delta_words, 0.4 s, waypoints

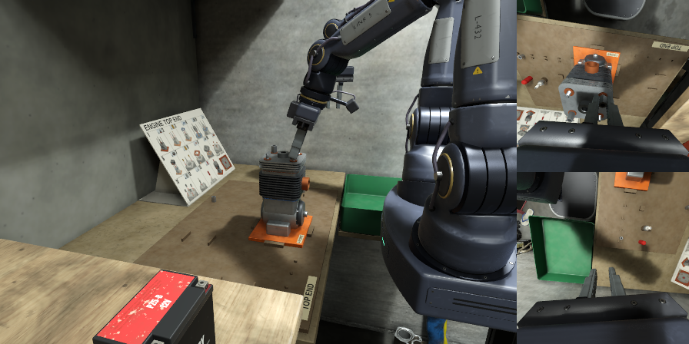R 245 131 1104, 0 100 0, -99 0 11, 21. L 85 203 771, -29 95 8, -26 1 -97, 13. Base. Camera 1242, 0 31 95, 100 1 0

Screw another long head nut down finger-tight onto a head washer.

R right 0 tipaway 0 L left 2 down 1 near 3 tipnear 1 cw 52 close 13 B500500500
